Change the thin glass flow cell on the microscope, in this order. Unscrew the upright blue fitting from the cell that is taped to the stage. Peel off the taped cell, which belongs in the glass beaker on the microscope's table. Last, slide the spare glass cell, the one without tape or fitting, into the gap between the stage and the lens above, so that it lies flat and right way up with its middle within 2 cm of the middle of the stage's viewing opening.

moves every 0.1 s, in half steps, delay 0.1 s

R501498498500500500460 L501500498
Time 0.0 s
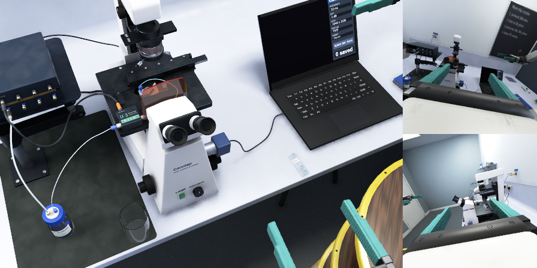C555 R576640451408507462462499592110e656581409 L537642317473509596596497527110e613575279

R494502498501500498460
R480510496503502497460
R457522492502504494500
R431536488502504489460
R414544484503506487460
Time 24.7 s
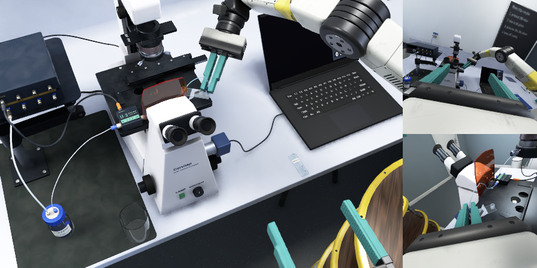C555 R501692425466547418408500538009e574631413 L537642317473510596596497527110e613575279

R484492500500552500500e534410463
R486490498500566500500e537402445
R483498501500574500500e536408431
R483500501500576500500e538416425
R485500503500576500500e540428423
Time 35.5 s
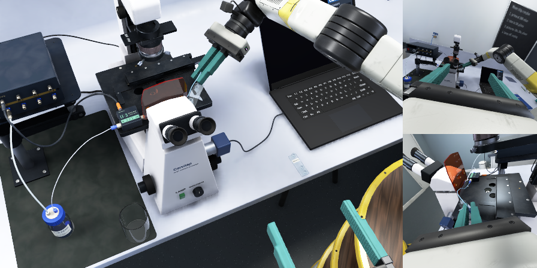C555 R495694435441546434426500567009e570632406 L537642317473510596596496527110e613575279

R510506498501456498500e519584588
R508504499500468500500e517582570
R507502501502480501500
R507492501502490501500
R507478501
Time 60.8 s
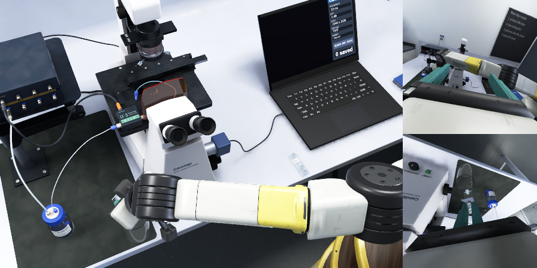C555 R453709357461583540441511420012e568646325 L532637284473509596596496527110e601579269

R502530501
hold
R504502501
hold
hold
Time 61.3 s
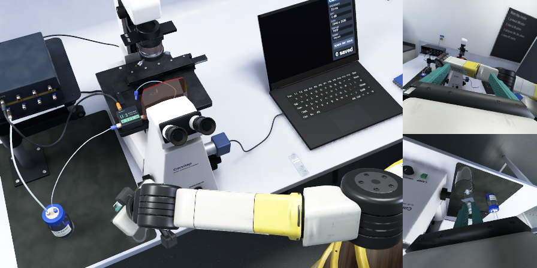C555 R452715357461583540441511420012e567650324 L532637284473509596596496527110e601579269

hold
hold
L504496501
L506496502
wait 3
R505502504500504500500
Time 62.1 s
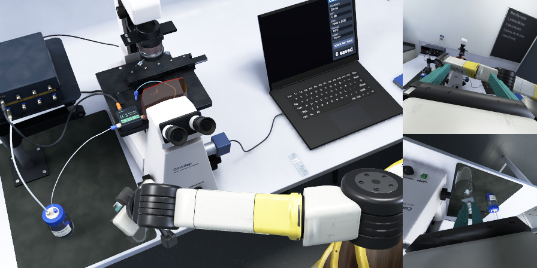C555 R452715357461583540441511420012e567650324 L532637284473509596596496527110e602579269

R506510508497508500500
R510522513493514502500
R511532515490520502500
R511538512489522501500
R508540507490522499500
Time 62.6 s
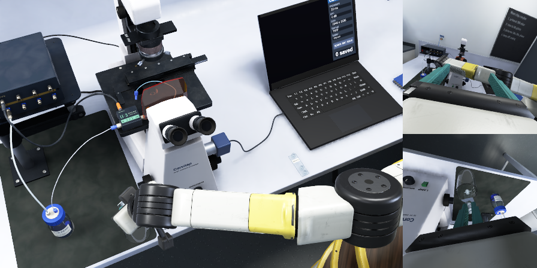C555 R454721359465585540431506427012e566653326 L532637284473509596596496527110e602579269

R506540502492520501500
R506540502492518501500
R505534504493512502500
R503532505494508500500
R503528505497506500500
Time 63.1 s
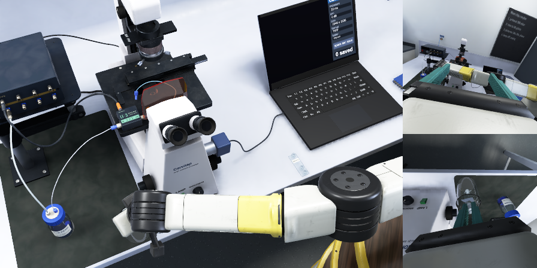C555 R454732360471588539421501439012e562661331 L532637284473509596596496527110e602579269

R503526508
R502516504
R503508503499502502507
hold
R504500501
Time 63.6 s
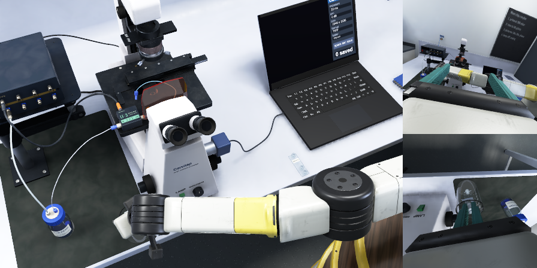C555 R454738361472588539419500442012e561665334 L532637284473509596596496527110e602579269

hold
hold
hold
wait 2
R504490501
R504482498
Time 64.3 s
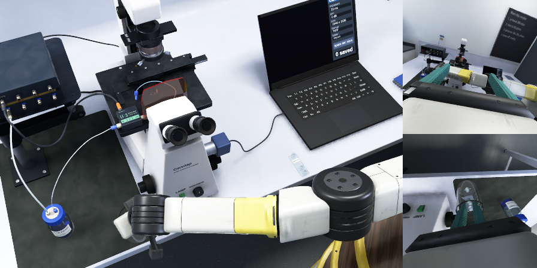C555 R454738361472588538419500442019e561665334 L532637284473509596596496527110e602579269

R505468494
R508454488
R510444479
R515440476498500499512
R535444477494502495500e518460473
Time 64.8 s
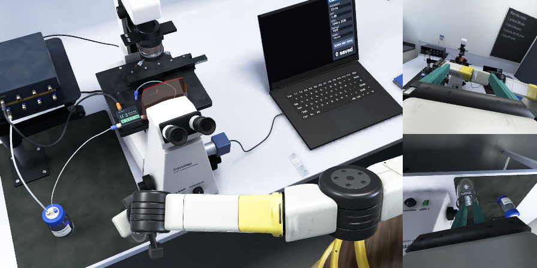C555 R455729358472588538419500441019e562659331 L532637284473509596596496527110e602579269

R562454480487502491500e531442458
R590470488479502487500e542420457
R609484496476504485500e548412465
R614494506481504489500e551420468
R616502513488502492500e556430466
